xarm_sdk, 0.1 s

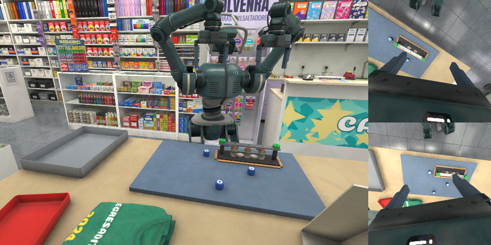R 385 -160 411, 0 0 -100, 0 100 0, 110. L 404 103 399, 0 0 -100, 0 100 0, 110. Base. Camera 1208 -376 454, -93 12 -35, 12 99 1
right.set_servo_cartesian([384.8, -159.7, 410.8, -180.0, 0.0, -180.0])
right.set_gripper_position(850)
left.set_servo_cartesian([403.8, 103.4, 399.4, -180.0, 0.0, -179.9])
left.set_gripper_position(850)
base.move(0.0, 0.0, 0.0)

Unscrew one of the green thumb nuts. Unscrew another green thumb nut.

right.set_servo_cartesian([384.6, -159.4, 411.0, -180.0, 0.0, -180.0])
left.set_servo_cartesian([403.7, 103.7, 399.4, -180.0, 0.0, -179.9])
base.move(15.5, -29.6, 2.6)
